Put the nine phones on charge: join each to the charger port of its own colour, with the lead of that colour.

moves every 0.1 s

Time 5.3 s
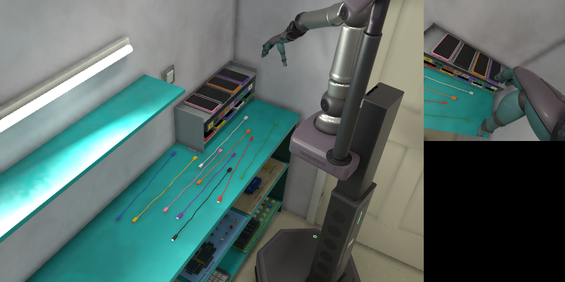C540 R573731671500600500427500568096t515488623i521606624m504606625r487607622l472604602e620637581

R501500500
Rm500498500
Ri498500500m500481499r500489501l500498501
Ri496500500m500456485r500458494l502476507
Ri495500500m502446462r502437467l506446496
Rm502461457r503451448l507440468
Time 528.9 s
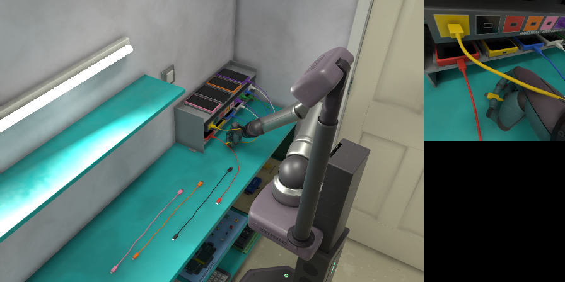C540 R524837648457590489474500597002t518535606i518559607m507545562r490543556l478542551e612733592

hold
R503496503500507500500
R505492507500515501500e514513496
R507489510500522501500e518518495
R508488511500525502500
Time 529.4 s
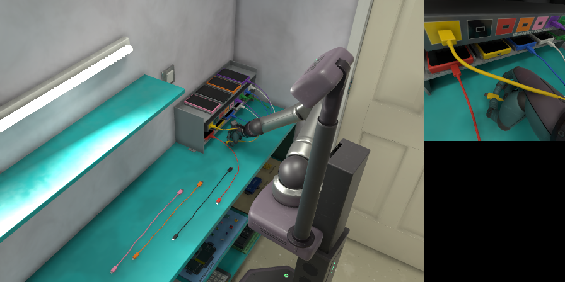C540 R525835650456589494486500599002t518536606i518559608m507545562r490543555l478542551e615736591

R507487512500525502500
R506487513500525502500
R505486513500525502500
R503485513500525502500e496509504
R501486513501525502500e492509506
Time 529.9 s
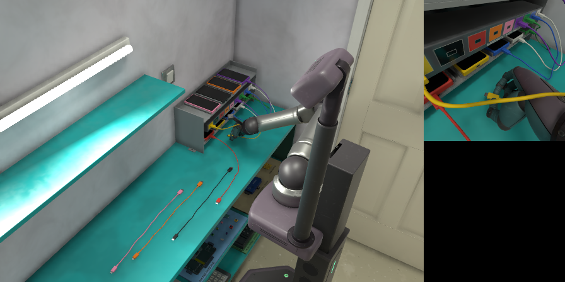C540 R528830656454588510521500598002t518536606i518559608m506545562r490543555l478542551e617741591

R499487514501525502500
R494488517501525501500
R489489518500523501500
R489493513500516500500
R493496507500509500500
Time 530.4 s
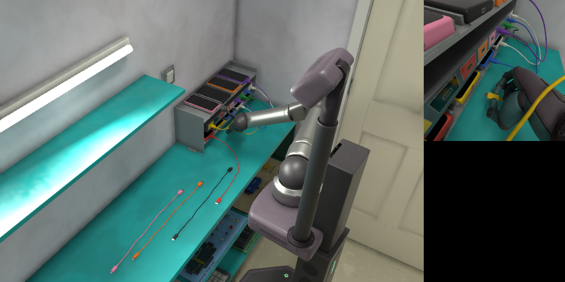C540 R526826663457587524551501586002t518536606i518559608m506545562r490543555l478542551e609743595

hold
hold
hold
hold
hold
R494498503499503497500
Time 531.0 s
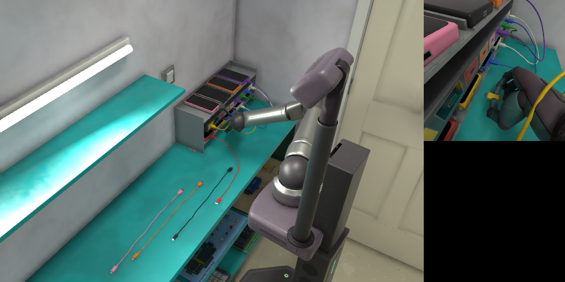C540 R525826664458587526553500585002t518536606i518559608m506545562r490543555l478542551e607743596

R487497506498505495500
R485497507
R487497505
R492498504
R494498502e495505502
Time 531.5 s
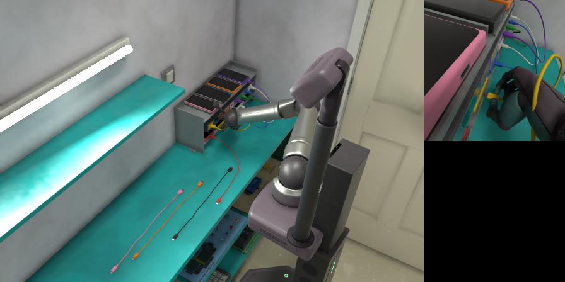C540 R521825667463589526557500582002t518536606i518559608m506545562r490543555l478542551e600742598

R494499502500501500500
R494499501
hold
R497499500501501500500t501507497i501492496
Rt502508496i502491495
